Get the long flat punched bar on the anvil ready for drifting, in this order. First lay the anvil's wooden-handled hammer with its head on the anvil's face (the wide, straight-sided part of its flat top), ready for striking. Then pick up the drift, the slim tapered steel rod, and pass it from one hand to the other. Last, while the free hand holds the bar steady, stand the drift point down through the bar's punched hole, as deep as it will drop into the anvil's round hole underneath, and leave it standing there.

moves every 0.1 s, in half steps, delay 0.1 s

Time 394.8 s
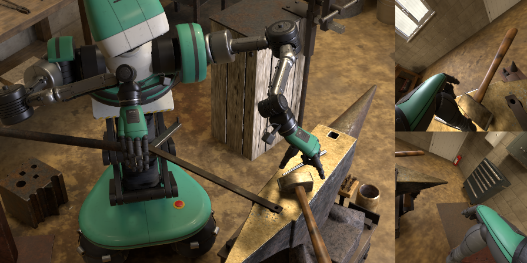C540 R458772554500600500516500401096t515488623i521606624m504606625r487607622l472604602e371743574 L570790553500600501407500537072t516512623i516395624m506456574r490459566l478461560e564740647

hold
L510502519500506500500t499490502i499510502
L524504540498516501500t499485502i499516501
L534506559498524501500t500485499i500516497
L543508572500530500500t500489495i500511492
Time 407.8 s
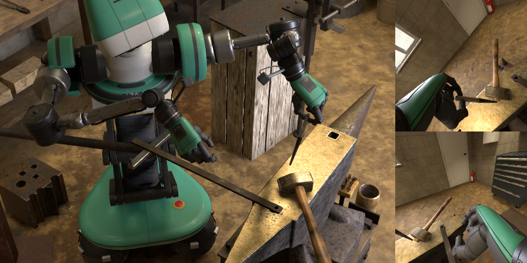C540 R513765544573567513517501401014t517525606i518565606m506543573r490541565l479539559e392761570 L570757565508599511425499566002t518466607i519443608m506455563r490457556l478458551e565739655

R577492486505500463500i499504502m500500501r500500501 L436494432508476494500
R574492485504500466500l500500501 L437496434508476494500
R569494488504502466500m500500501 L441496436508478494500
R561496490505502470500 L447496444506482494500
R552496490505500475500e538514511 L454496452504484495500
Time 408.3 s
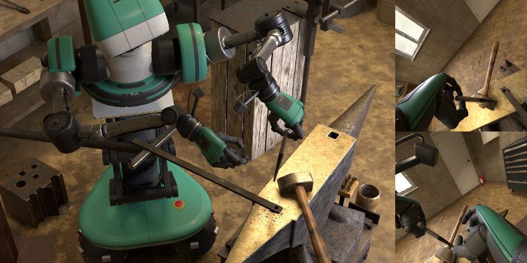C540 R532763540589542516517500401016t517525607i517569608m506543574r490540566l479539559e405769573 L554756548511597520413499549002t519466607i519443608m506455563r490457556l478458551e551723632

R542496493503500480500e527498508 L465496464504488498500
R532498496501500486500e521490505 L472498474504492498500
R518498499500500491500e511494503 L486498487
R504498500 L495498496499498498500
hold
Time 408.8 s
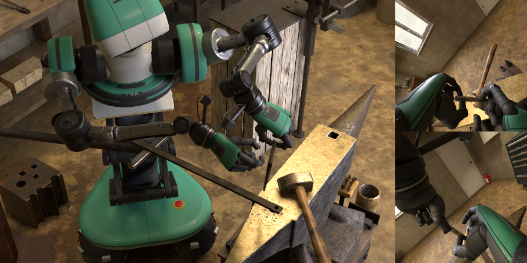C540 R540762539594531517518500402017t517525607i517569608m506544574r490541566l479539559e410768574 L548756542511597523409500542002t519466607i519443608m506455563r490457556l478458551e544721623

hold
R504504500497502504500
R511508499493502508500e512478501
R517510502490500512500e515468503
R521510500490500512500e522468507
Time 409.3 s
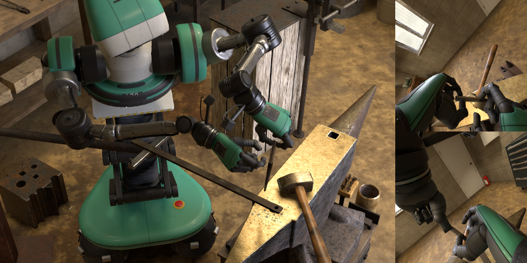C540 R542764539592536515517497402017t517525607i517569608m506544574r490541566l479539559e412764574 L548756542511597523409500542002t519466607i519443608m506455563r490457556l478458551e544721623

R524512503491500509500e525470509
R527514504495500507500e526474511
R524512503e526480511
R517508502e518488508
R508502502e509494504
